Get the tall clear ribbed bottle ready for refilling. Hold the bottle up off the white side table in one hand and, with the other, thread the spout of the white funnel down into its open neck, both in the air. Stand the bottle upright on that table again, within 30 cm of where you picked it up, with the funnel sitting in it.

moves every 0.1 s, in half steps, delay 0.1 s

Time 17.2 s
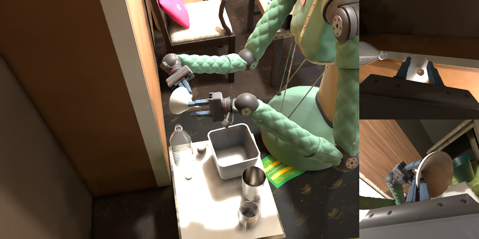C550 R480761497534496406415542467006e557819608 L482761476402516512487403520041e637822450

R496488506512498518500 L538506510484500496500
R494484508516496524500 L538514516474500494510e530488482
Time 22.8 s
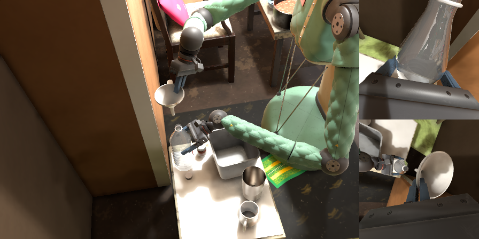C550 R470749489466587464438451439006e501759620 L462830483413541472469500595094e622817444

L502458502
L502440502500500500497e484492490
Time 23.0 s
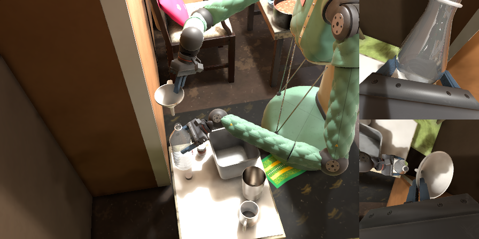C550 R470749489466587464438451439006e501759620 L462828483413541472469500595093e622817443

L500434502
L500442502
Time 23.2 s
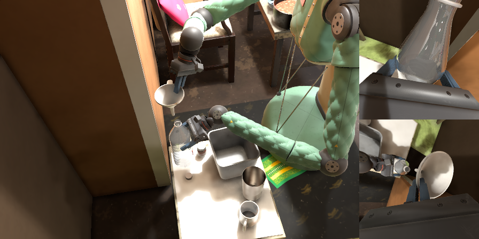C550 R470749489466587464438451439006e501759620 L462821484413541472469500595093e621816442

L500458502
L500478502
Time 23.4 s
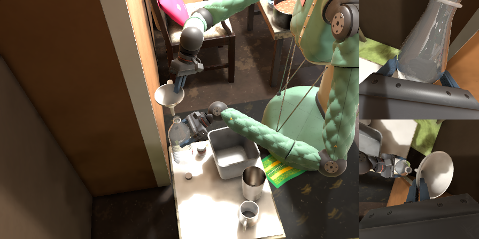C550 R470749489466587464438451439006e501759620 L462816484413541472469500595092e619815440

L500490502500500502500
L502494502500500502497
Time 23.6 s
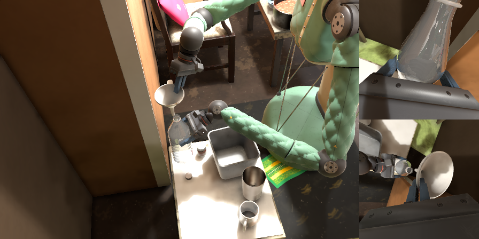C550 R470749489466587464438451439006e501759620 L462814484413541472469500595092e618814440

hold
hold
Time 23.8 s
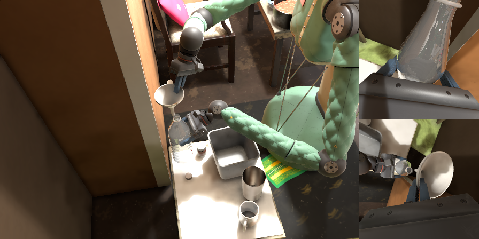C550 R470749489466587464438451439006e501759620 L462814484413540472469500595092e618814440

hold
hold
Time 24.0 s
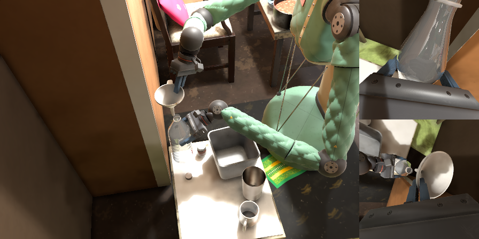C550 R470749489466587464438451439006e501759620 L462814484413540472469500595091e618814440

hold
R504498506
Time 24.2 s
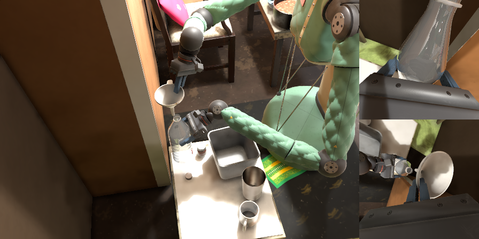C550 R470749489466587464438451439006e501759620 L462814484413540472469500595091e618814440

R508500508
R512510514
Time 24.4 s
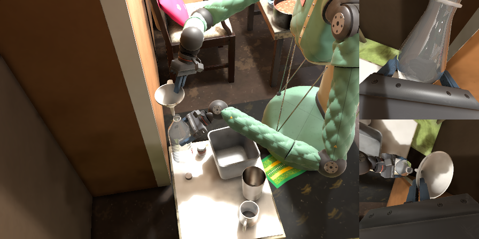C550 R470749490466587464438450440006e501759621 L462814484413540472469500595091e618814440

R514520518
R510530514e506520518
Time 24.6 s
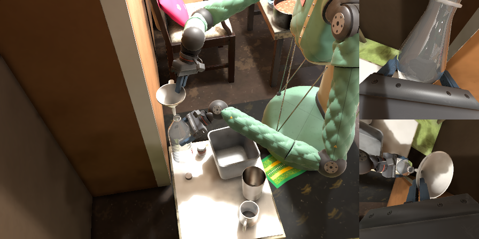C550 R471751491466587464438450440006e501760622 L462814484413540472469500595091e618814440

R508536508
R504542504
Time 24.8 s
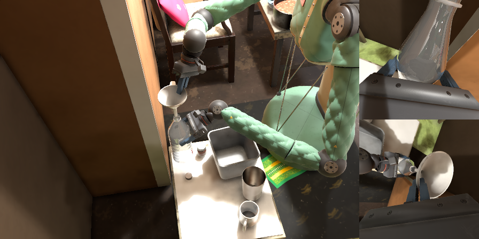C550 R472755492466587464438450439006e502762624 L462814484413540472469500595091e618814440

R502542502
R500538502
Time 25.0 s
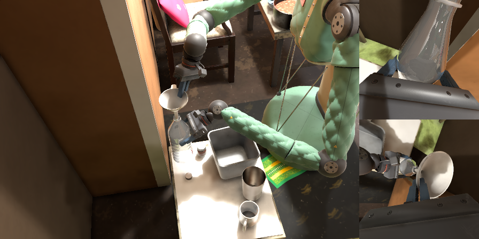C550 R472760492466587464438451439006e503765625 L462814484413540472469500595091e618814440

R502538502
R502530502
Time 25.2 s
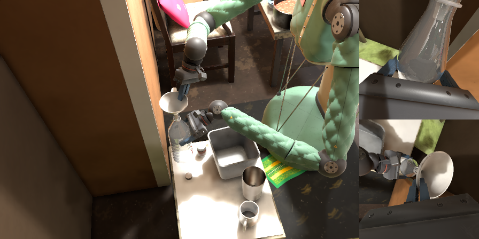C550 R472766493466587464438451439006e505769626 L462814484413540472469500595091e618814440

R502522502e504508504
R502510502
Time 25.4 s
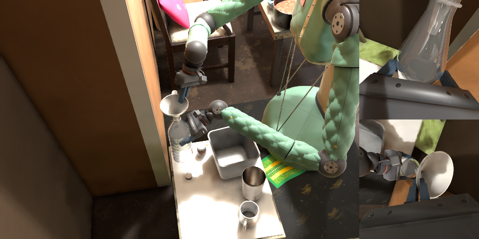C550 R472768493466587464438451439006e505770627 L462814484413540472469500595091e618814440

R502504502
hold
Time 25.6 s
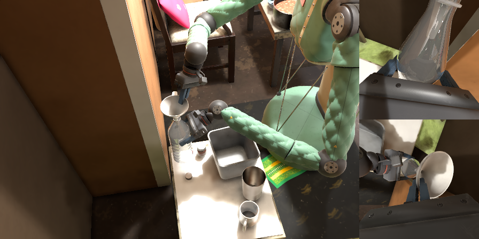C550 R472769493466587464438450440006e505770627 L462814484413540472469500595091e618814440

R502498502500500500508
hold
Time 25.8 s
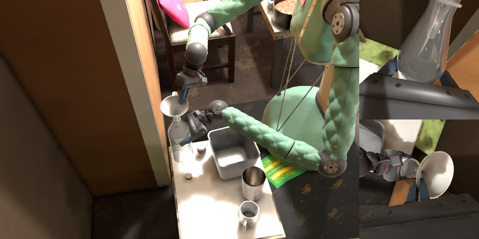C550 R472769493466587463438450440006e505770628 L462814484413540472469500595091e618814440

hold
hold
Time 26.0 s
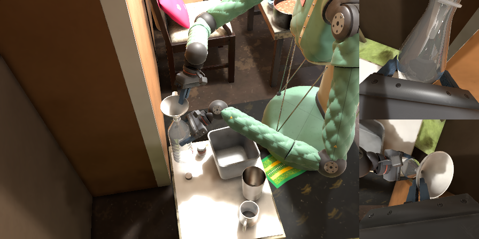C550 R472769493466587463438450440006e505770628 L462814484413540472469500595091e618814440

hold
hold
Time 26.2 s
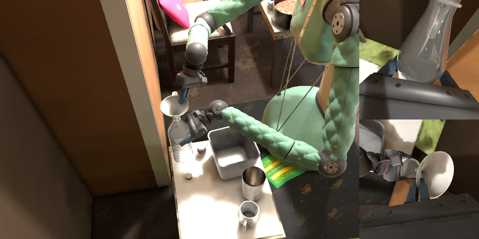C550 R472769493466587463438450440006e505770628 L462814484413540472469500595091e618814440

R502498500500500500530
hold
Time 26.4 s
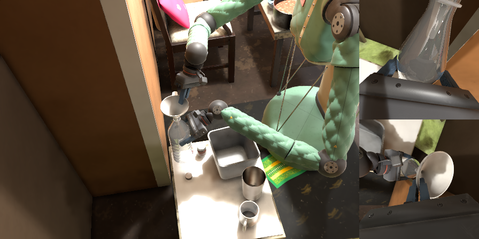C550 R472770492466587463438450440027e505770628 L462814484413540472469500595091e618814440

hold
hold
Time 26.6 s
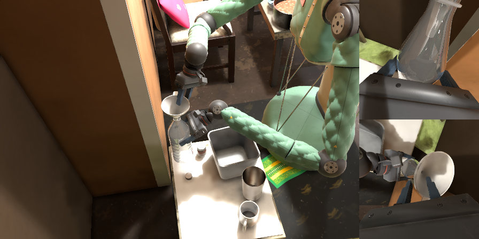C550 R472770492466587463438450440036e505770627 L462814484413540472469500595091e618814440

R502492504
R506484508
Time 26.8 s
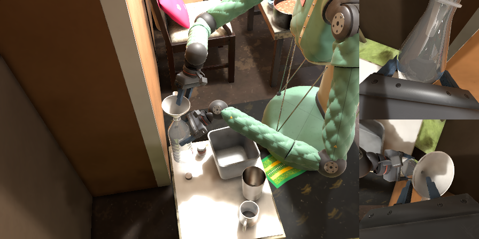C550 R472770492466587464438450440036e505770627 L462814484413540472469500595091e618814440

R514470518
R526454530
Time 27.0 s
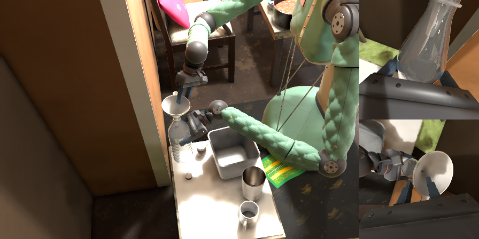C550 R474767494466587463438450440036e505770628 L462814484413540472469500595091e618814440

R534452540 L500502502
R538466544 L500512500
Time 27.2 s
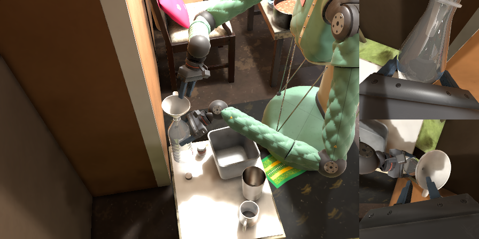C550 R477762498466587463438450440036e504769631 L462814484413540472469500595091e618814440

R536480538 L502526500
R522488526e500500516 L502536500
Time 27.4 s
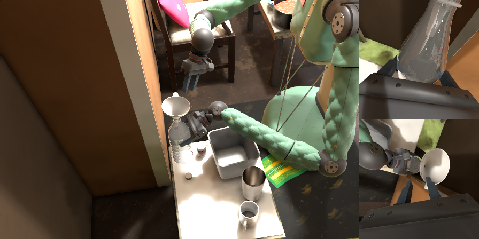C550 R481760502466586463438450440036e505770634 L462817484413540472469500595091e619815440

R512490514e498496510 L502544500
L502546500
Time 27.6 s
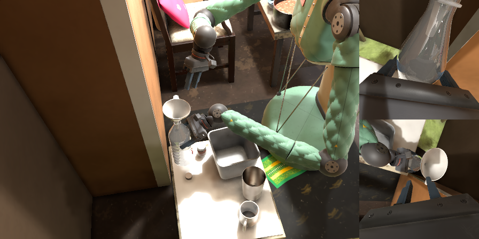C550 R482759504466587463438450440036e505770635 L462821483413540472469500595091e620815441

L502538500
L502528500e504510514
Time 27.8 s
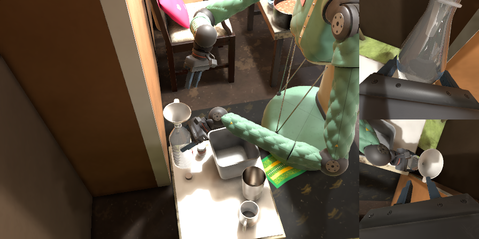C550 R482759504466587463438450440036e504769635 L462826483413540472469500595091e621816442

L502518502e502510514
L502508502
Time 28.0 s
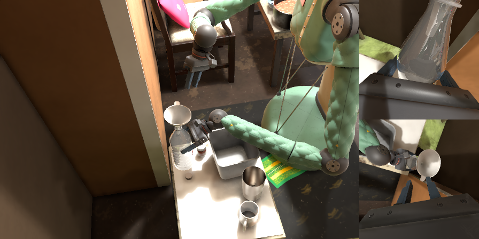C550 R482759504466587464438450440036e504769635 L462830483413540472469500595091e623818444

R502496502
hold
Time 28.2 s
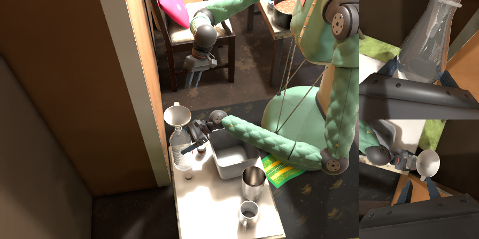C550 R482759504466587463438450440036e504769635 L462830483413540472470500595091e623818444

hold
L502500500500500498519
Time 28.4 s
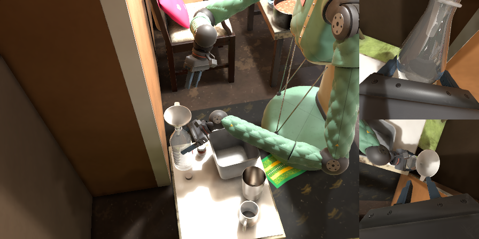C550 R482759504466587463438450440036e504769635 L462830483413540472470500595091e623818444

hold
hold
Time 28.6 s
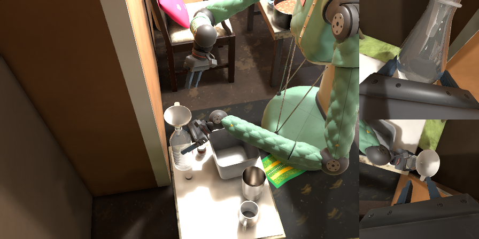C550 R482759504466587463438450440036e504769635 L462830483413541472470500595091e623818444

hold
L500496502
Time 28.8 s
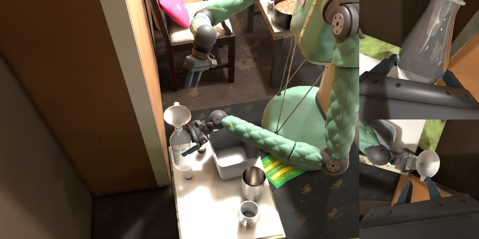C550 R482759504466587464438450440036e504769635 L462831483413541472470500595110e623818444

hold
L504494504
